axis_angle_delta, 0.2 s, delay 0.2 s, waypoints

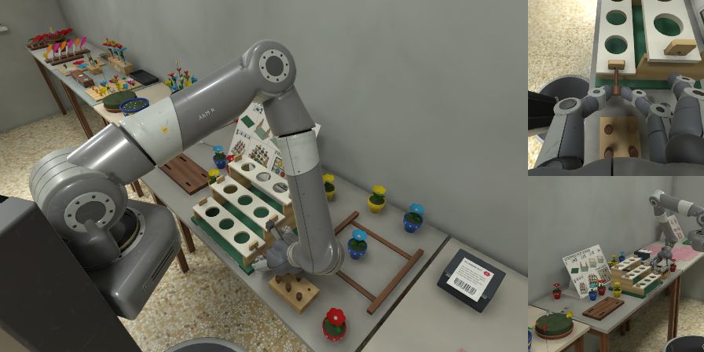R 332 -204 88, 36 60 -71, 86 -52 0, 10, tips 0 -17 175, 30 94 176, 0 16 178, -30 95 176. Base. Camera -200 -419 856, 72 28 -63, 31 -95 -6

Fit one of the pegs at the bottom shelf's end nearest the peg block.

position: 0.2 0.3 -0.4; rotation: 0.64 -0.49 0.60 0.9; gripper: 0.0; thumb: 0.0 1.3 -0.6; index: 0.0 0.0 0.0; middle: 0.0 -2.2 -1.0; ring: 0.0 0.0 0.0
base: 0.0 0.0 0.0
